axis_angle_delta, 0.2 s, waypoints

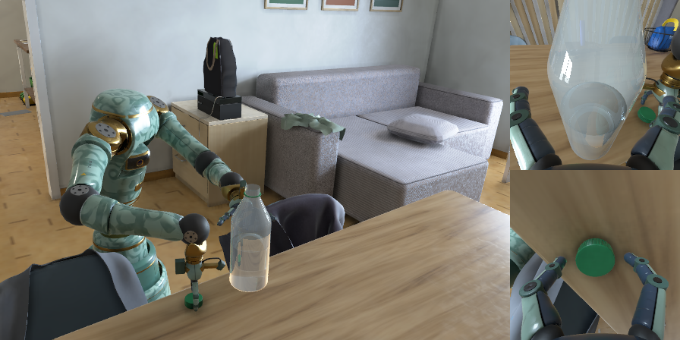R 408 -407 18, 0 0 -100, 40 -92 0, 58, tips 0 -34 96, 0 34 97. L 498 -276 150, 48 -86 -16, -88 -48 0, 83, tips 0 68 84, 0 -65 87. Camera 685 -1190 656, -18 91 -37, 98 21 4

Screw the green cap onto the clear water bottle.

right position: 0.0 -0.1 -0.3; rotation: -0.99 -0.09 -0.11 0.1; gripper: 5.8; thumb: 0.0 0.0 0.0; index: 0.0 0.0 0.0
left position: 1.0 -1.7 -0.3; rotation: 0.22 0.56 -0.80 0.3; thumb: 0.0 -0.9 0.7; index: 0.0 1.8 1.0
